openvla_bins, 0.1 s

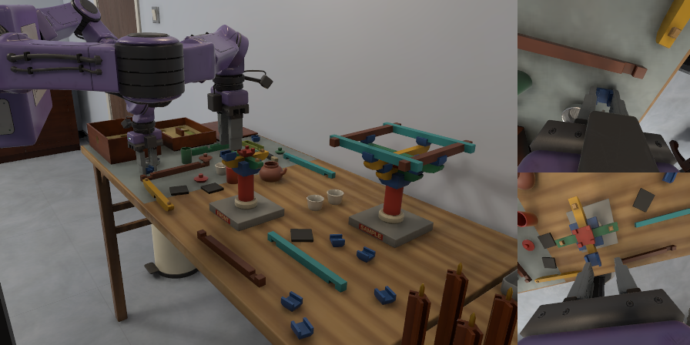R -65 -71 1001, 1 93 37, 50 31 -80, 39. L -352 -14 1384, 0 93 37, -76 24 -61, 27. Base. Camera 1304, 0 -93 -36

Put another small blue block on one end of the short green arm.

133 137 117 128 141 133 106 128 128 128 128 128 128 50 128 128 128
